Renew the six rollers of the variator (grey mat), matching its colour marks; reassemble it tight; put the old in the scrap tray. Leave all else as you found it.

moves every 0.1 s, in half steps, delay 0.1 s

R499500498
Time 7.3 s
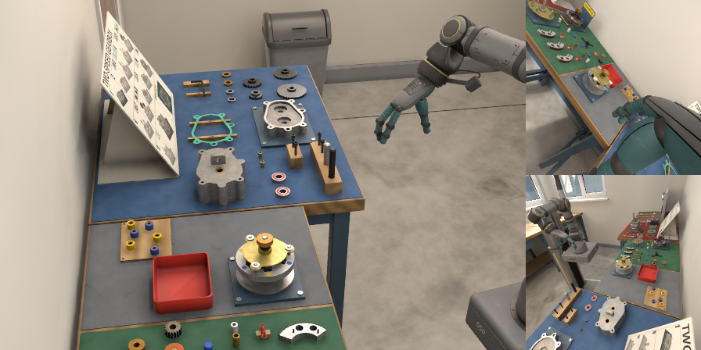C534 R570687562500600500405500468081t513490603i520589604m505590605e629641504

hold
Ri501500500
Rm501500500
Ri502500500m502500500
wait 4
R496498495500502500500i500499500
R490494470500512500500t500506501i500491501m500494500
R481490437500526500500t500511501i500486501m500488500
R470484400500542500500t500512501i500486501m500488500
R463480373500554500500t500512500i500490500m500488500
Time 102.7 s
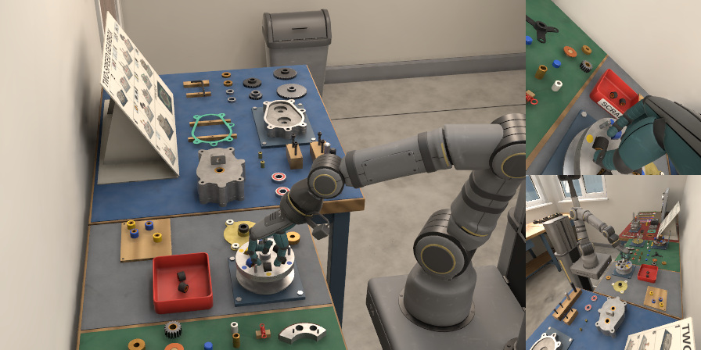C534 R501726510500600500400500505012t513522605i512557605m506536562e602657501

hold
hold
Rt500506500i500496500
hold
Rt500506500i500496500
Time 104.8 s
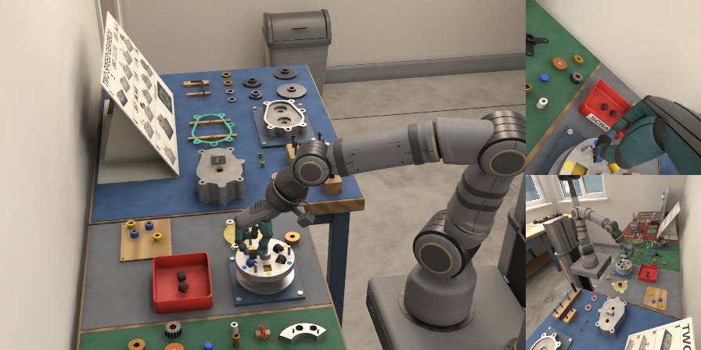C534 R490718508501600501400501506002t513530604i513552605m506537554e592655504

R351556474
R358566473
R375574476
R404580479498500504500
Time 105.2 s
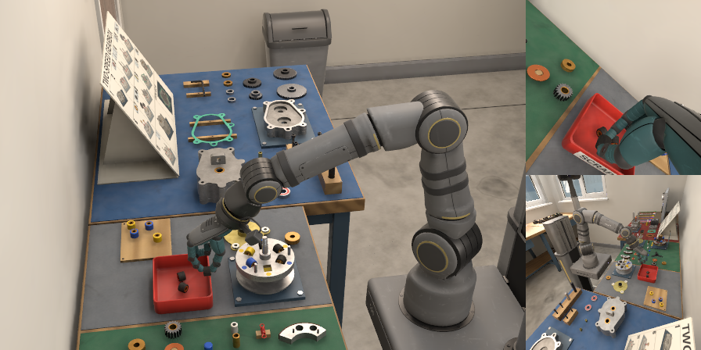C534 R471726505502600501400502505003t513530604i513552605m506538553e573655518

R439578485
R471564491
R489540496
hold
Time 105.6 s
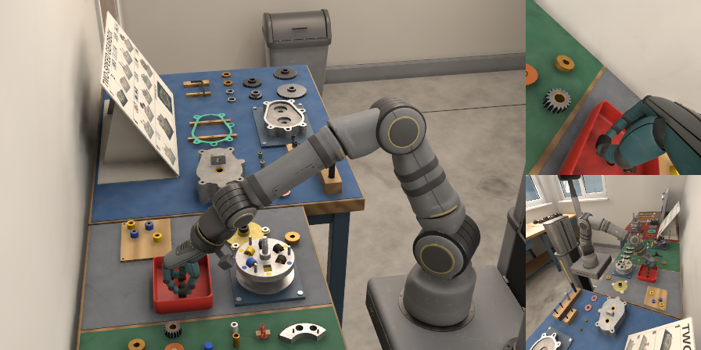C534 R461738502501600500400501505003t513530604i513552605m506538553e556661525

hold
hold
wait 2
Rt501505499i501495499
Rt501500500i500499500
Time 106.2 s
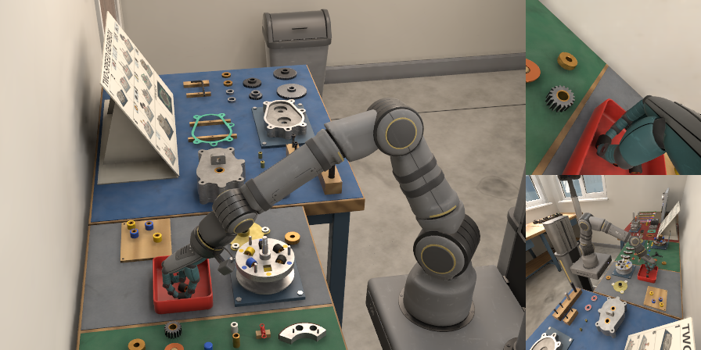C534 R461739502501600500400501505003t513530604i513552605m506538553e556661525

Rt500499500i500501500
Rt500498500i500502500
Rt499498500i500502500
Rt500497500i500503500
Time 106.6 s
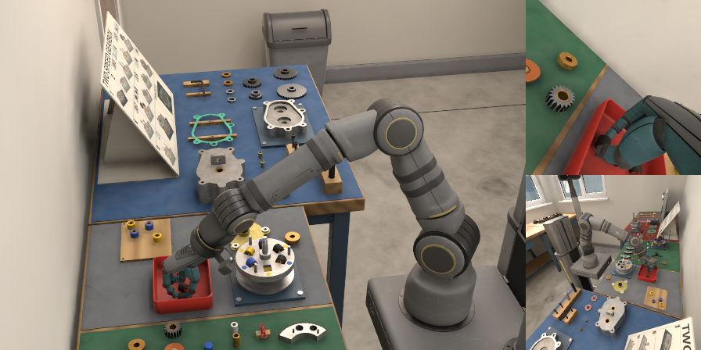C534 R461739502501600500400501505006t513527604i513554605m506538553e556661525

Rt500493500i500505500m500499503
Rt500493500m500500505
hold
Rm499500505
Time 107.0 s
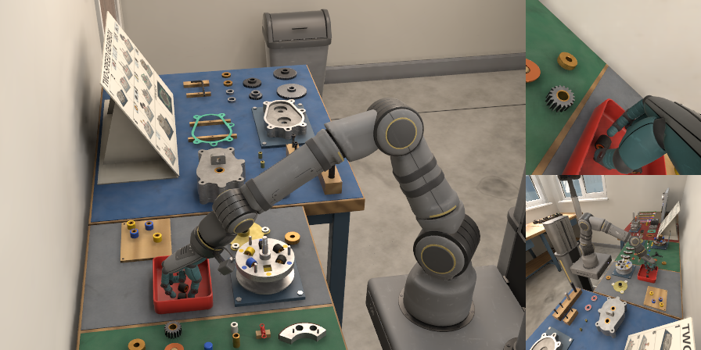C534 R461739502501600500400501505014t513521605i513558605m506537557e556661525

Ri500501500m499499504
Rm500499504
R498486504498502501500m500500502
R497460510497506500500
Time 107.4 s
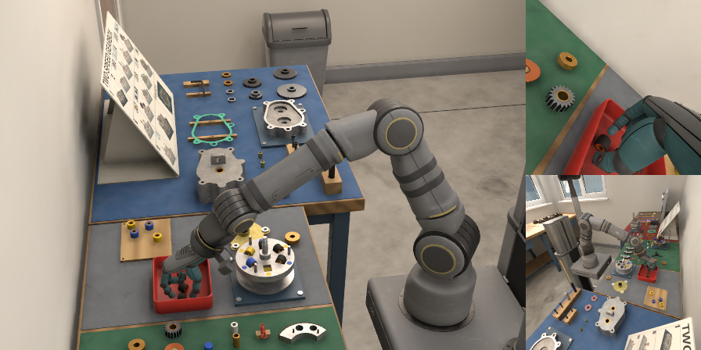C534 R461739502501600500400501505016t513520604i513560605m505536561e556661525

R491448529490518503500
R485456556478538504500
R478474584468556507500
R474490599463566510500
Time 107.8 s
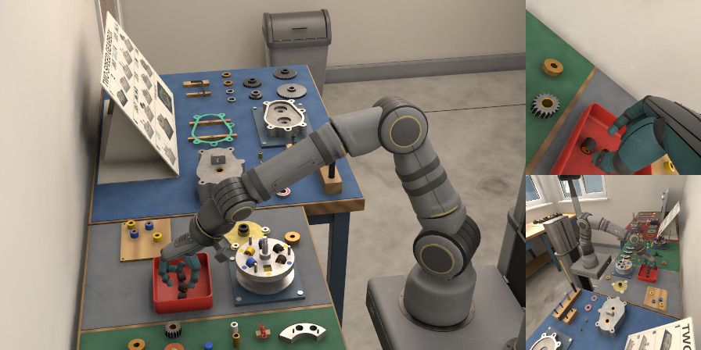C534 R459732507499600493401500516016t513520604i513560605m505537562e559660525

R472496606462570516500
R473500608463572520500
R474502606465572523500
R476502605466572525500
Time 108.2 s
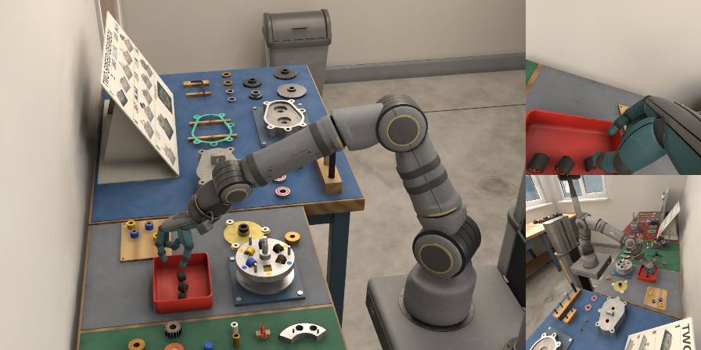C534 R455731520488597478412500547016t513520604i513560605m505537562e559660527

R477502600470570527500
R479502593474564529500
R481502579480556527500
R485502564485546524500
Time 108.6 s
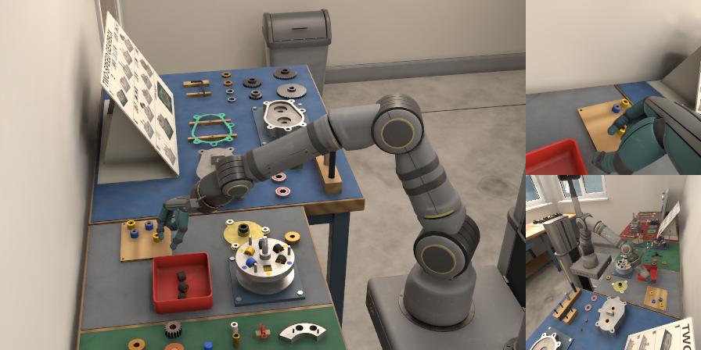C534 R450732537463588470438500579016t513520604i513560605m505537562e557661525

R489500546490534517500
hold
hold
hold
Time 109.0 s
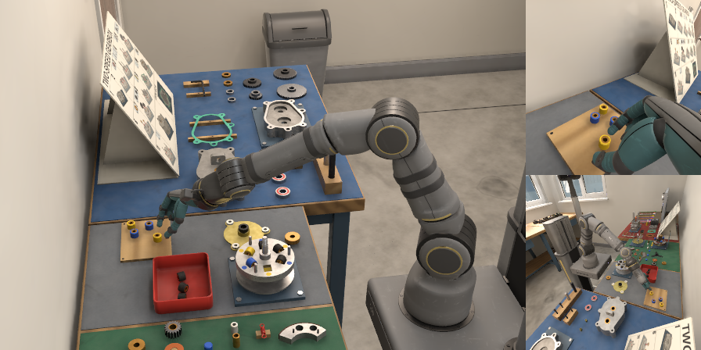C534 R448732544451583473452500588016t513520604i513560605m505537562e556661523

hold
R498500501
hold
R492502506t500502500i500499500
R482508516498500501500t500506499i500495499m500500499
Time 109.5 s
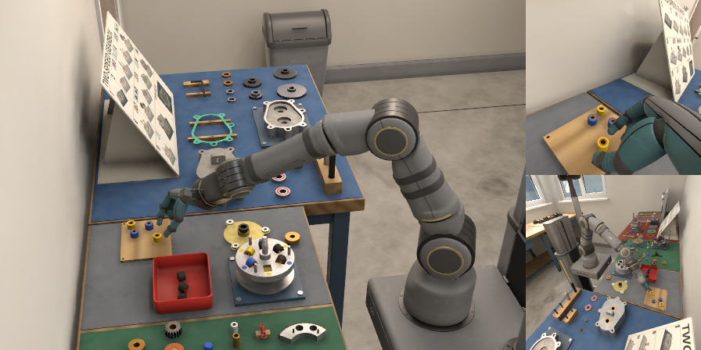C534 R448732545449582474454500589016t513520604i513560605m505537562e555661522

R477516522t500501500i500499500m500500501
R480524520t500505499i500496499m500500499
R487530512t500498500i500501500m500500501
R492532506
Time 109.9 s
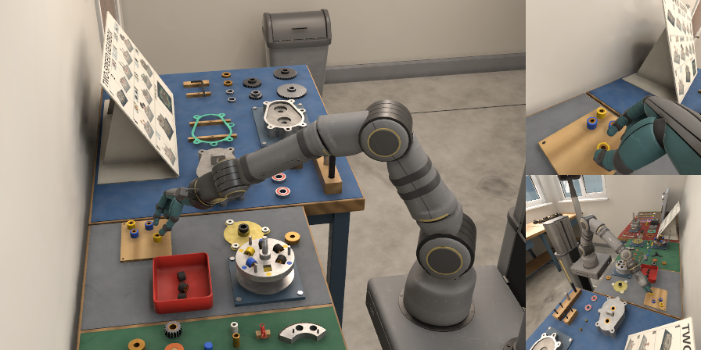C534 R445734547449582473453500589011t513524604i513557605m505537562e552663524

R497532502i500501501
R498528501
R501522502
hold
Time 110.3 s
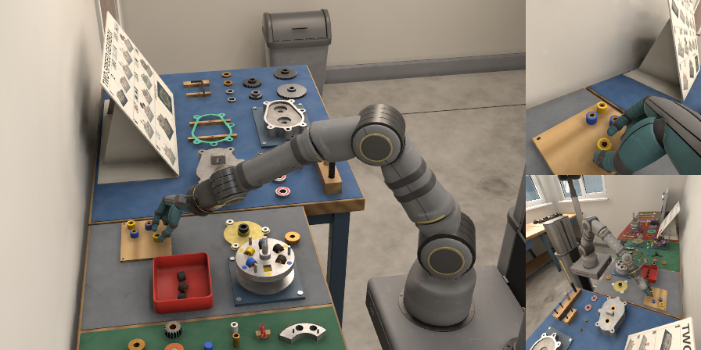C534 R444739548449582473453500589014t513521604i513558606m505536562e549665522

R500506500
hold
hold
hold
Rt500504501i500494500
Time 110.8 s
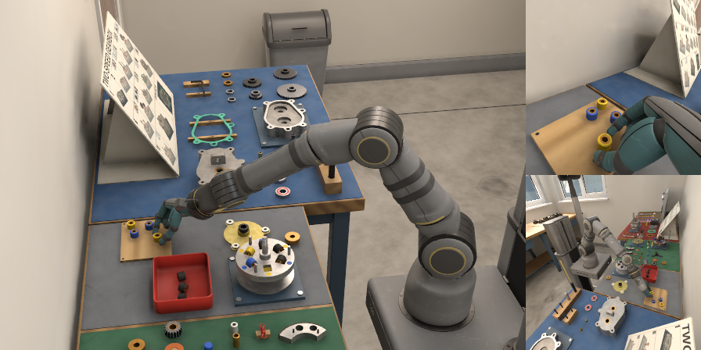C534 R444740548449582473454500589014t513521604i513558606m505536562e549665522

hold
Rt500505500i500494500
Rt499506500i500494500
Rt499503500i500496500
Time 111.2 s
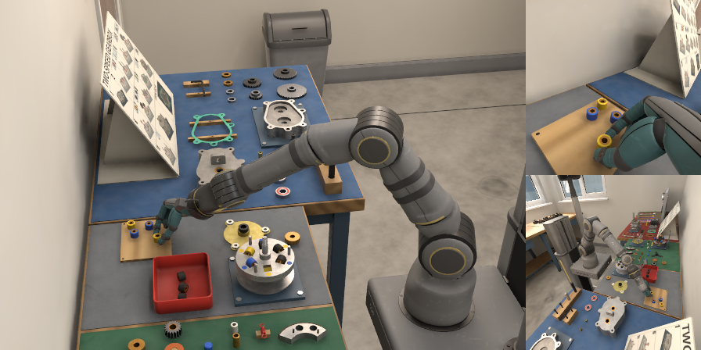C534 R444740548449582473454500589007t513524605i513552606m505536563e549665522

Rt500505498i501494498m500500499
Rt500509497i501491496m500500497
Rt500508497i501493497
R500484500500496497500t500506499i501496499m500500497
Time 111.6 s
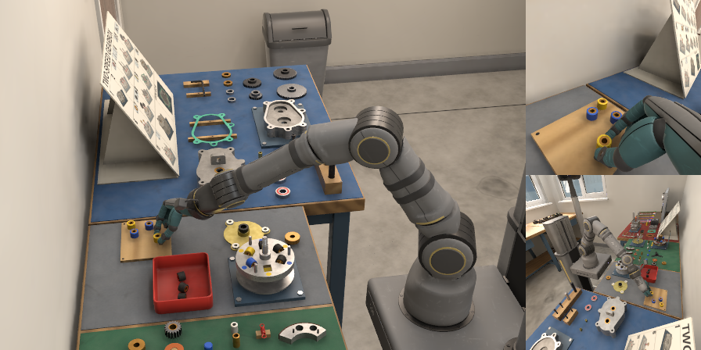C534 R444740548449582473454500589006t513525605i513550605m505537561e549665522

R503456498502492496500t500505499i501497499m500500497
R514440492507476490500
R527442480513454480500
R540454470519436476500
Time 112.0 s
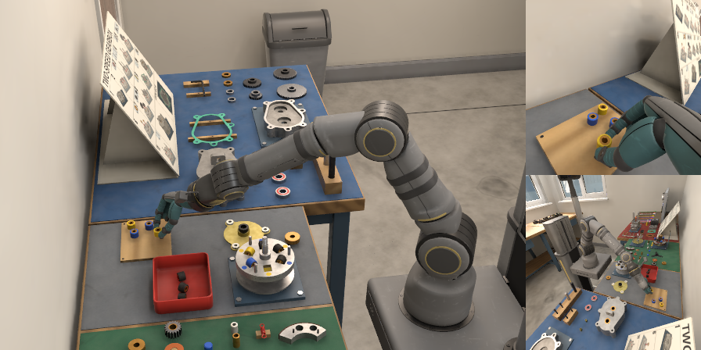C534 R446735547453584472448500585007t513525605i514552605m505537558e552664525

R547464463524424472500t500506498i500494498m500500499e554494569
R552468459528418474500t500507498i500493498
R553472458532416476500m500500498
R553472458534416479500t500508498i501492498m500500498
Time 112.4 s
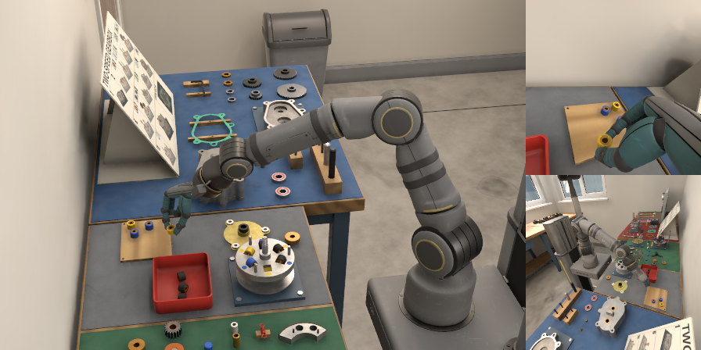C534 R455729541481594471417500556006t513525604i513551605m505537557e561662537

R554476455537416483500t501509498m500500498
R554476455539416489500m500500498
R555478457540416493500
R557478455540416497500e543498521
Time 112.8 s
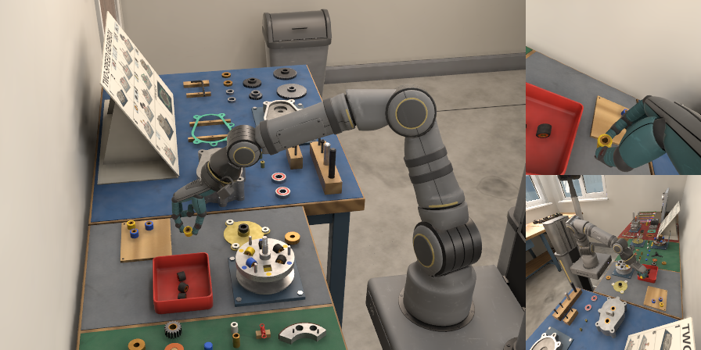C534 R464726534497599486401499515006t513526605i513551605m505537554e567661540

R557480455542416499500t501508498m500501499
R559480456541416505500
R561480455539418509500
R562478456538418514500
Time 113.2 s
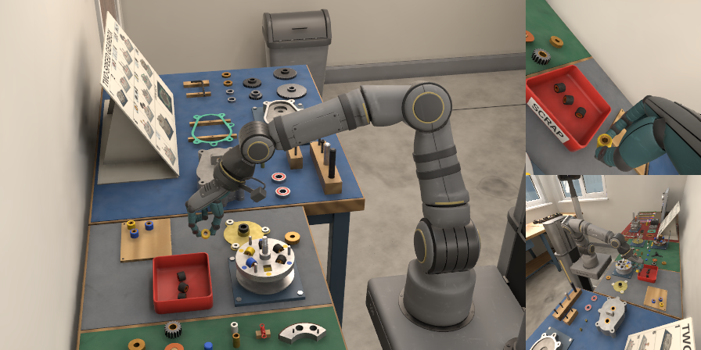C534 R472723529498600505403499476006t513526605i513551605m506538553e573661542

R562478456538418517500
R563478458536418521500
R562480459532418526500
R563480461529418529500
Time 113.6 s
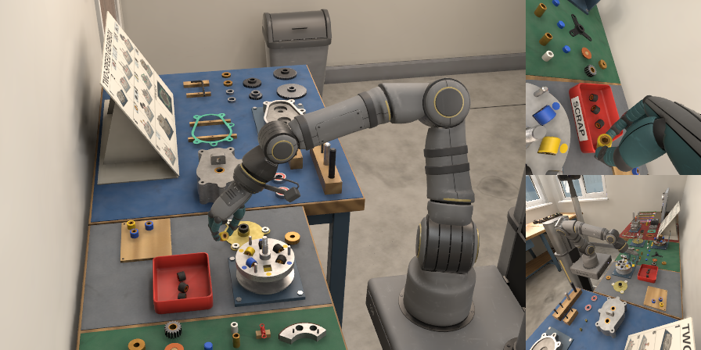C534 R481720523483596520422500437006t513526605i513551605m506538553e582663548

R563480461525418534500
R564480462522418536500
R564480462517418537500
R564482465513418538500
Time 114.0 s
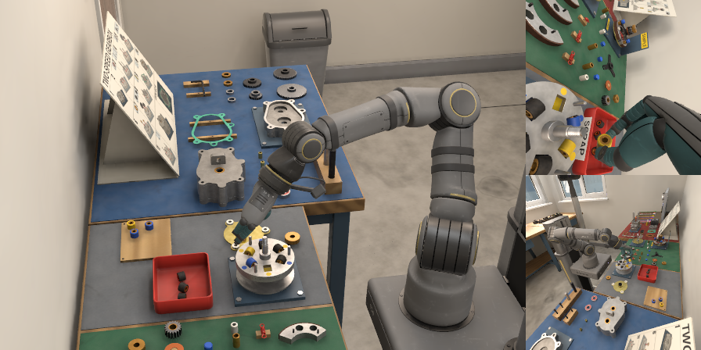C534 R490717517457588520457499410006t513526605i513551605m506538553e591672560

R562484466509418538500
R557500470506424538500
R548526474502436533500
R534550482500452523500
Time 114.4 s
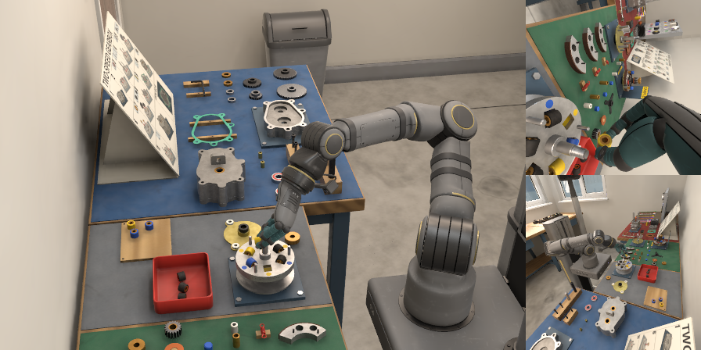C534 R499715511435576501498500400006t513526605i513551605m506538553e595690573

R517564492500472513500t500505499i501494498
R507558500499486506500t500504499i501495499m500499501
Rm500499502
Rm500499503
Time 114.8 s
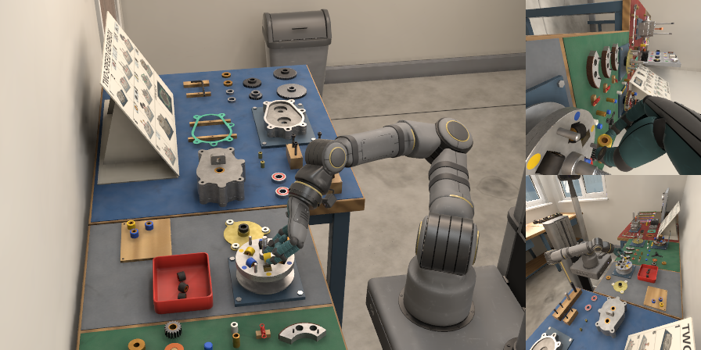C534 R502723510430571490514500401007t513525605i513552606m506537554e596703578

hold
hold
hold
R499508498t500505499m500500501
R496516498502500499500t501506499i501493498
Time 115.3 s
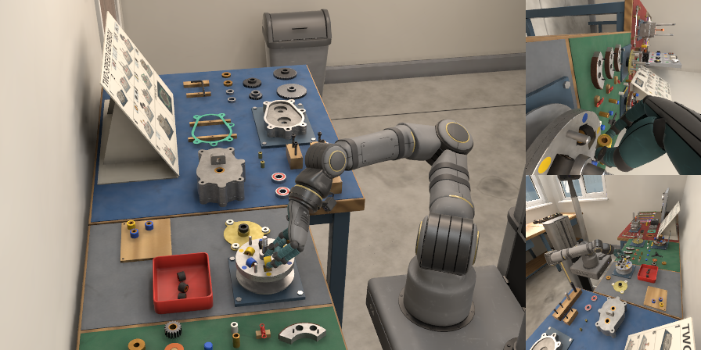C534 R502724510430571489515500401007t513525605i513552606m506537556e596704578

R495516496m500501499
R493512498
R493508498t500507498
R494508499
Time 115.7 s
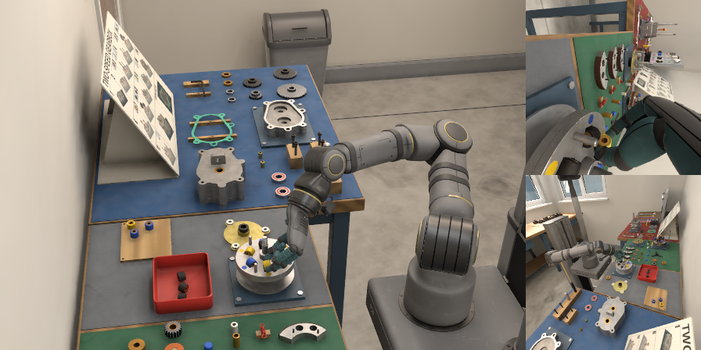C534 R502727510430571490515500401007t513525605i513551606m506538555e595704578

R498506501
hold
R500502500m500500499
R500502500t501508498i501491497
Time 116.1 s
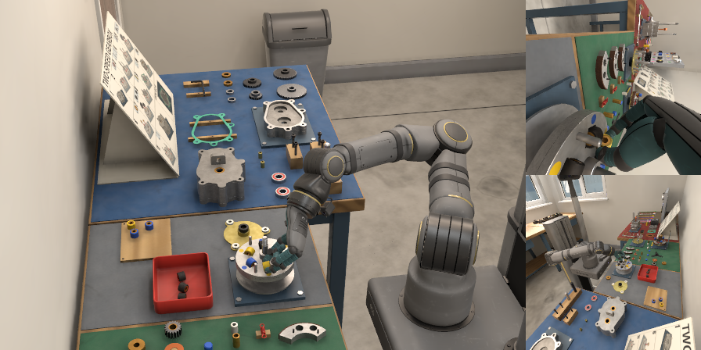C534 R502727510430571490515500401006t513526605i513552606m506538555e595704578

Rt501509497i501490496m500500498
Rt502511497i502488496
Rt502512496
Rt502514496i502486495m500500499
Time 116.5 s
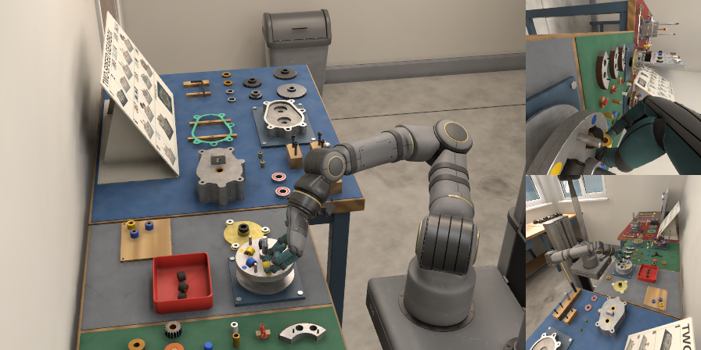C534 R502727510430571490515500401006t513526604i513551605m506538554e596704578

Rt502510497i502490496
Rt501503499i501496499
Rt500499500i500501500m500500501
Rt500498500i500501500
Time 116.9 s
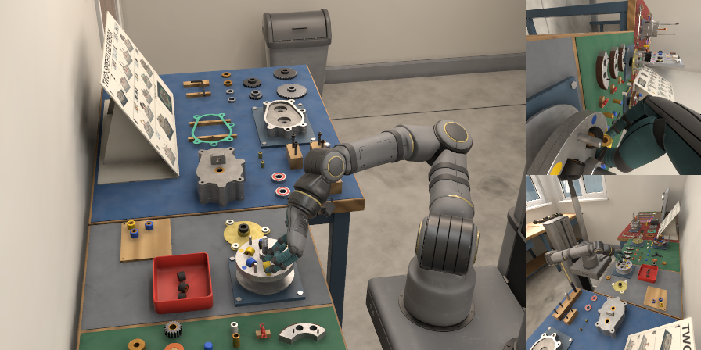C534 R502727510430571490515500401007t513525604i513552605m506538553e596704578

Rt500498500i500502500
Rt500497500i500503500
Rt500496500
Ri500503500
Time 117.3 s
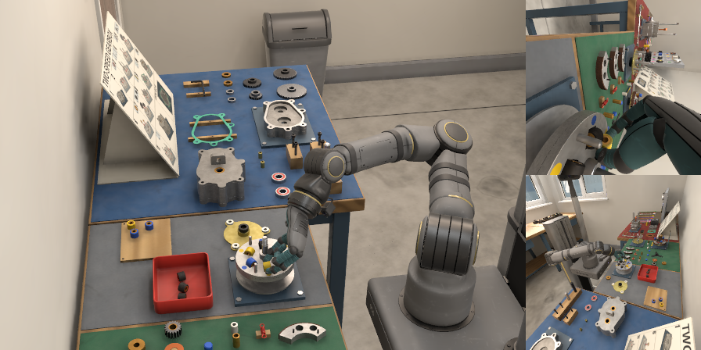C534 R502727510430571490515500401009t512524604i513554605m506538554e596704578

Rt500495500
Rt500495501
R498496501t500494501
R499468498
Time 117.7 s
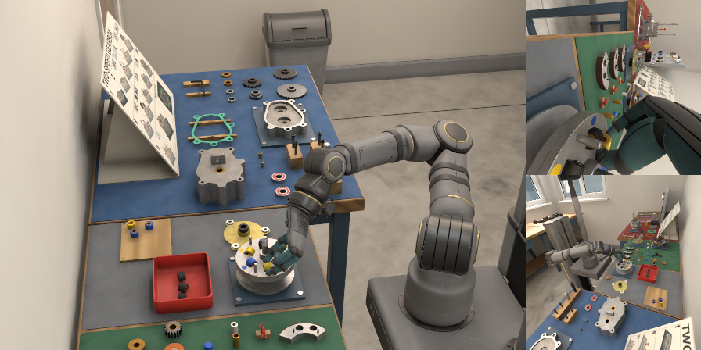C534 R502727509430571490515500401010t512524604i513555605m506538554e596704578

R499440496500502497500t501494501
R502420499501508484500
R507422502502514466500t500500501m500499502
R509444508503522448500t500503500m500499505
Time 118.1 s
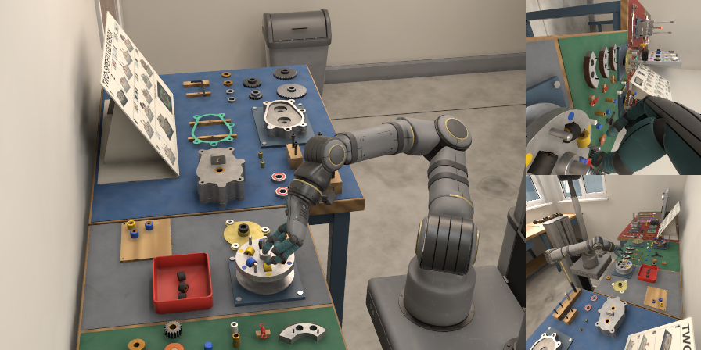C534 R503718510435575493511500401016t513518605i513556605m506537554e594699577

R510472513504528435500m500500505
R509492516501530427500m500500503
R509504518498532424500m500500502
R507510520495530429500t500501500m500500502
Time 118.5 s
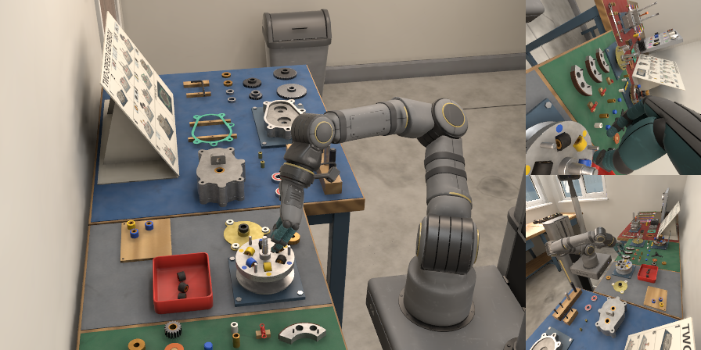C534 R505715512465594501496500400013t513521605i513556605m506537559e588687572

R506516518494528435500
R504524515495522449500m499500502
R503532510495516464500
R502526506496510478500m500500502
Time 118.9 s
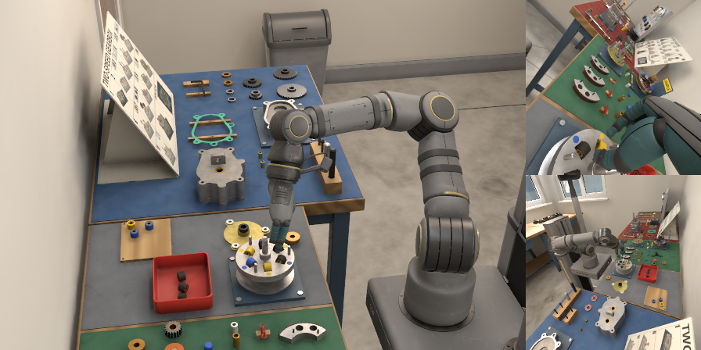C534 R507719515496600501483500401012t513522605i513556605m505537561e583682569

Rm500500501
hold
hold
hold
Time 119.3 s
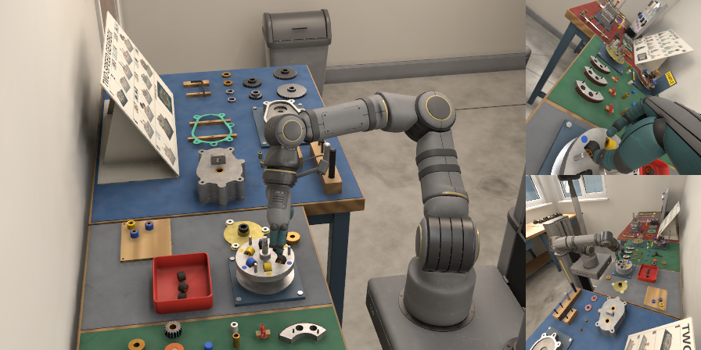C534 R508721515500600500481500402012t513522605i513556605m505536562e582682569

R500514500
R500528500
R500536500500498500500
R498536501
R500524500
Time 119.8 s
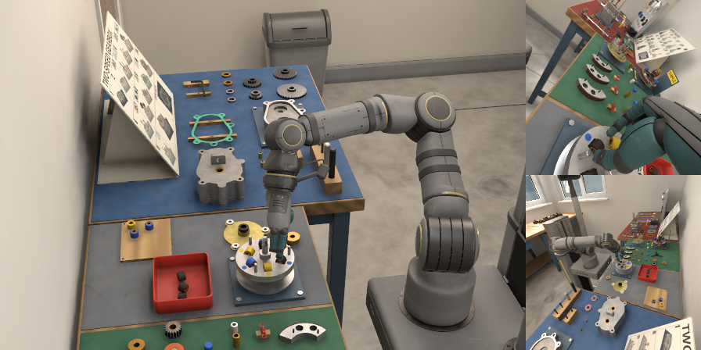C534 R508725515500600500481500402012t513522605i513556605m505536562e582683570

hold
hold
hold
hold
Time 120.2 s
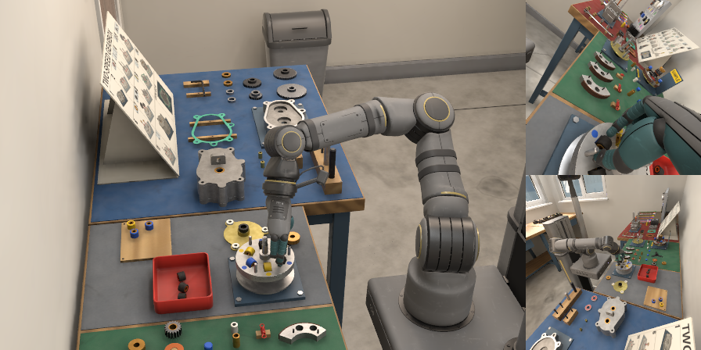C534 R508727515500600500482500402012t513522605i513556605m505536562e582684570

Rt500504500i500498500
Rt500506500i500496500
Ri500496500
Rt499506500i500496500
Rt499506500i500495500
Rt500502499i500499500
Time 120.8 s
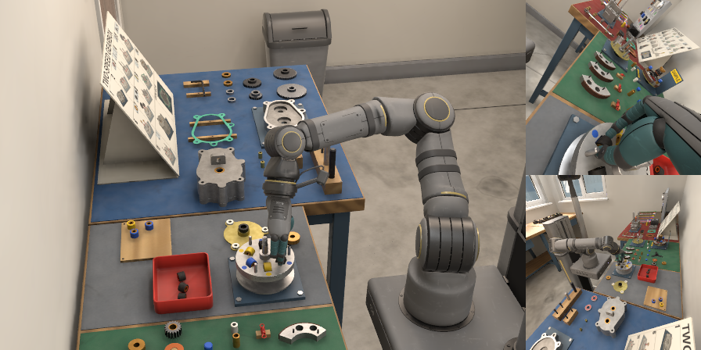C534 R508727515500600500482500402005t513527605i513553605m505536562e582684570

Rt501505498i501495498
Rt501509497i502491497m500500497
Rt501511496i502490496
hold
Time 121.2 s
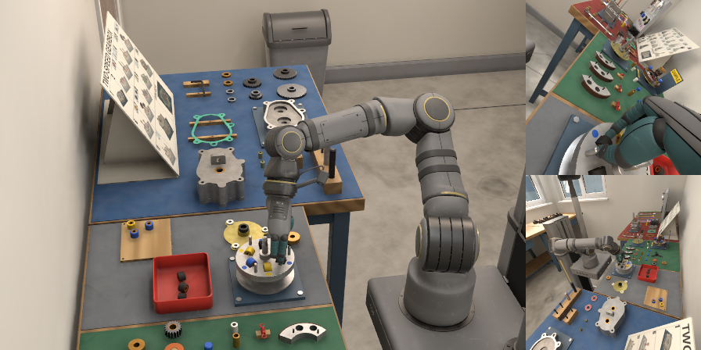C534 R508727515500600500482500402003t513529605i514551605m505537561e582684570

Rt501511496i501490497m500500497
hold
R497494500m500500497
R497470500
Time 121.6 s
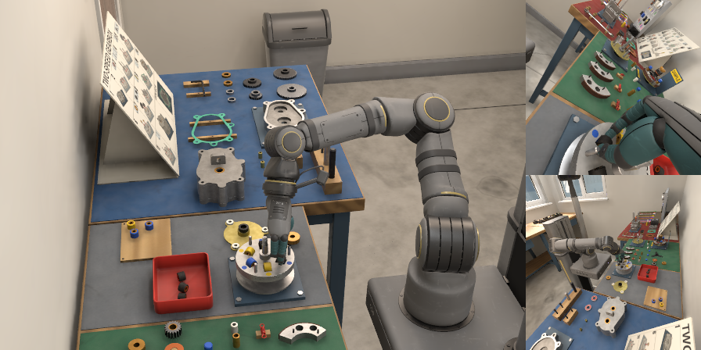C534 R508727515500600500482500402002t513529604i513551605m505537557e582684570

R497438500502502499500t501510497m500500497
R489404498500506500500
R476388498500514500500
R442422496500534500500m500501498
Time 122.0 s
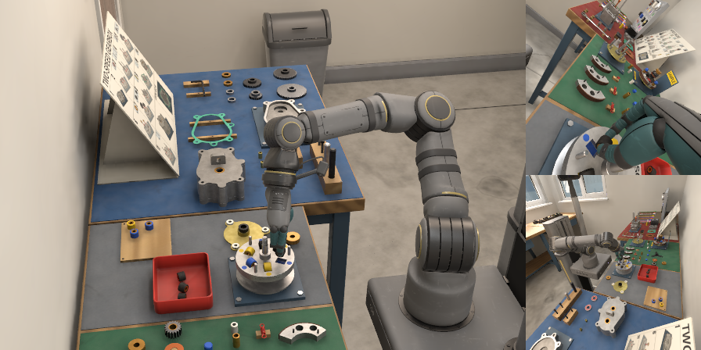C534 R507720515500600500481500402002t513529604i513551605m505537555e582682569

R406472495500554500500
R381520494500570500500
R366548495500578500500
R362562496501580502500
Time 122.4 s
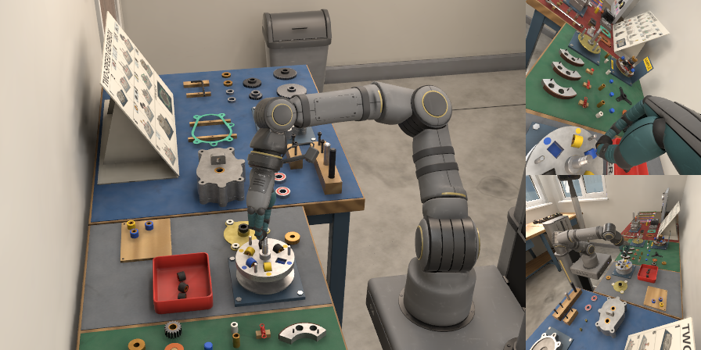C534 R494712514501600500455501411003t513529604i513551605m505538553e575674561

R360568497501582502500
R362572496502582503500
R365572496501580504500
R385574496501568504500
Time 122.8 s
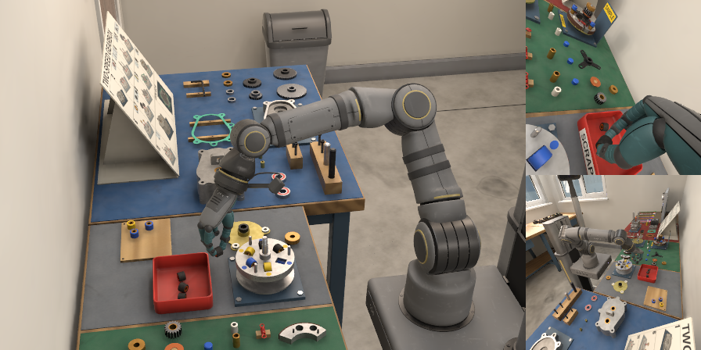C534 R475722513502600500425502434003t513529604i513551605m505538553e567670554

R409576498501554504500
R442572499501536504500
R468564501
R486546501
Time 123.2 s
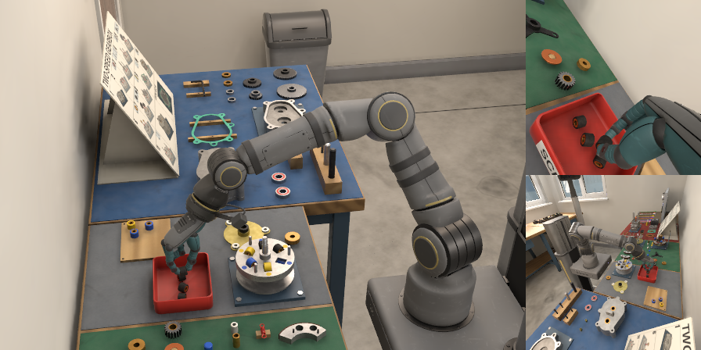C534 R459734512501600500408501462003t513529604i513551605m505538553e555669544

hold
R498512501
hold
hold
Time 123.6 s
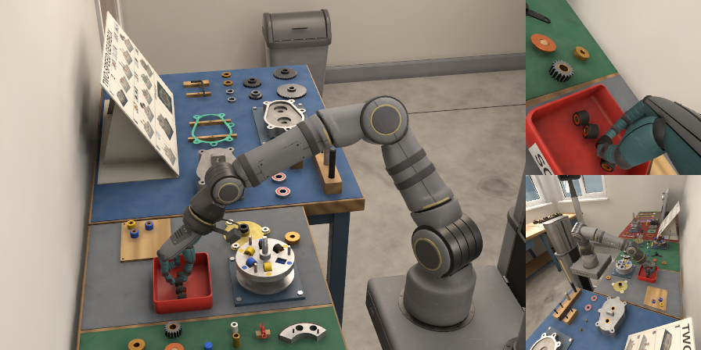C534 R458738512500600500407500464003t513529604i513551605m505538553e554669544

hold
hold
hold
hold
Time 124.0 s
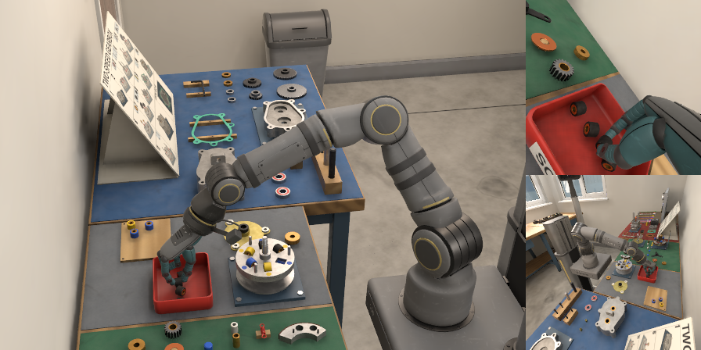C534 R458739512500600500407500464003t513529604i513551605m505538553e554669544

hold
Rt501508498i501492498
Rt500503499i500497499
Rt500499500i500501500
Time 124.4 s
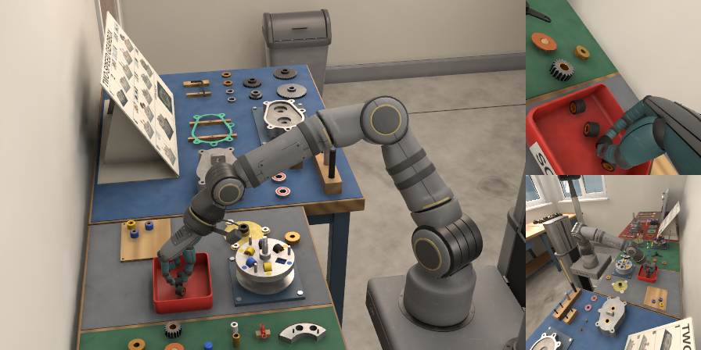C534 R458739512500600500407500464003t513529604i513552605m505538553e554669544

Rt500499500i500501500
Rt500498500i500502500
Rt500498500i500502500
Rt500494500i500505500m500500501
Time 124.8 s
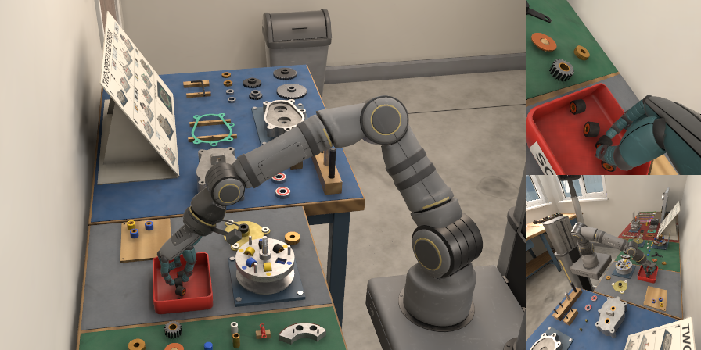C534 R458739512500600500407500464007t513527604i513554605m505538553e554669544

Rt500493500i500506500m500500502
Rt500494500m500498506
Rm500498506
Rt500498500m500499506
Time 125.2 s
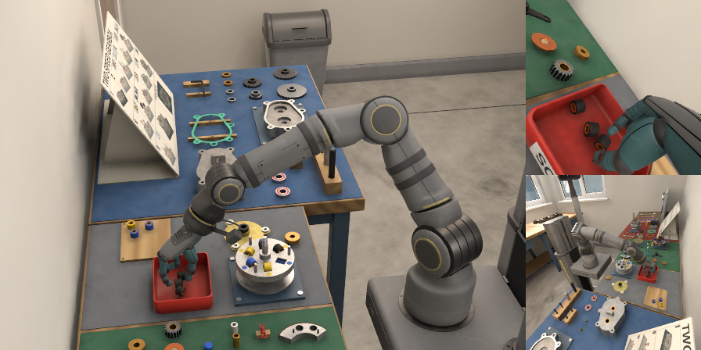C534 R458739512500600500407500464015t513520604i513559605m505536557e554669544

Rm500501504
R498494501
R496472505499506498500
R494450512496514498500m500500501
